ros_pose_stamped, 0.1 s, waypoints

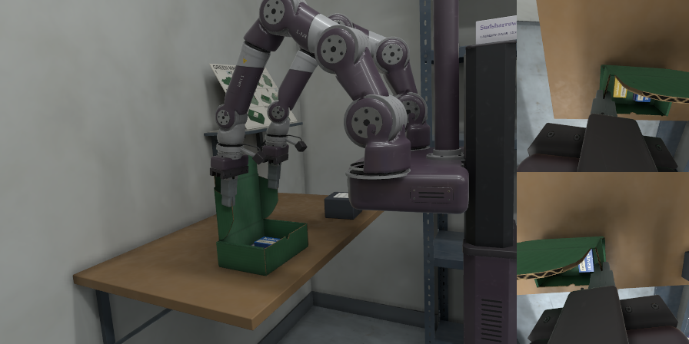R 435 -79 189, 15 0 -99, 2 -100 1, 2. L 459 147 191, 16 -3 -99, -23 -97 0, 2. Base. Camera -125 1056 433, 47 -87 -16, -88 -46 -8
right_pose: {position: {x: 0.4350, y: -0.0788, z: 0.1892}, orientation: {x: 0.997, y: 0.013, z: 0.077, w: 0.002}}
right_gripper: {position: 0.0019}
left_pose: {position: {x: 0.4589, y: 0.1468, z: 0.1906}, orientation: {x: 0.990, y: -0.114, z: 0.082, w: 0.007}}
left_gripper: {position: 0.0019}
base: {forward: 0.0000, left: 0.0000, turn_left: 0.000}

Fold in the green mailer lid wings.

right_pose: {position: {x: 0.4351, y: -0.0706, z: 0.1893}, orientation: {x: 0.995, y: -0.057, z: 0.076, w: 0.008}}
right_gripper: {position: 0.0000}
left_pose: {position: {x: 0.4576, y: 0.1387, z: 0.1904}, orientation: {x: 0.995, y: -0.044, z: 0.086, w: 0.005}}
left_gripper: {position: 0.0001}
base: {forward: 0.0000, left: -0.0010, turn_left: 0.000}
